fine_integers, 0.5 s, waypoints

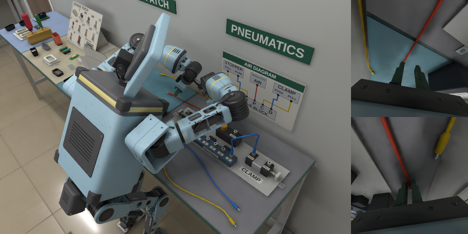R 539 -208 28, 6 -44 -90, 99 13 0, 11. L 492 88 55, -14 49 -86, -96 -29 0, 27. Base. Camera -315 -850 1035, 46 56 -69, 73 -68 -7
53921,-20753,2780,18266,20811,-4225,1135,49211,8838,5486,-22074,16446,6086,2735,0,0,0

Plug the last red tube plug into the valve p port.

53924,-20709,2784,18264,20826,-4247,28,49541,13363,4890,-20283,18198,5587,2735,3,-15,1
